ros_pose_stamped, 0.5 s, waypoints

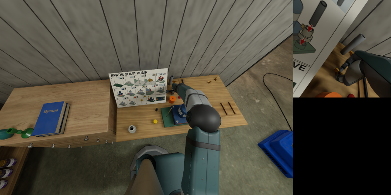R 236 669 866, -2 -7 -100, 27 96 -7, 3, tips 15 33 124, 16 59 125, 6 44 67. Base. Head 83 62. Camera -52 237 1635, 6 47 -88, 99 -12 0
pose: {position: {x: 0.2358, y: 0.6690, z: 0.8662}, orientation: {x: -0.138, y: -0.990, z: 0.034, w: 0.004}}
gripper: {position: 0.0033}
thumb: {thumb_x: 0.0154, thumb_y: 0.0332, thumb_z: 0.1240}
index: {index_x: 0.0157, index_y: 0.0592, index_z: 0.1249}
middle: {middle_x: 0.0063, middle_y: 0.0439, middle_z: 0.0672}
base: {forward: 0.0000, left: 0.0000, turn_left: 0.000}
head: {pan: 1.451, tilt: 1.081}

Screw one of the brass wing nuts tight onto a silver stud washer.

pose: {position: {x: 0.2418, y: 0.6451, z: 0.9201}, orientation: {x: -0.147, y: -0.989, z: 0.034, w: 0.004}}
gripper: {position: 0.0000}
thumb: {thumb_x: 0.0162, thumb_y: 0.0388, thumb_z: 0.1226}
index: {index_x: 0.0161, index_y: 0.0539, index_z: 0.1230}
middle: {middle_x: 0.0063, middle_y: 0.0439, middle_z: 0.0642}
base: {forward: 0.0001, left: 0.0000, turn_left: 0.000}
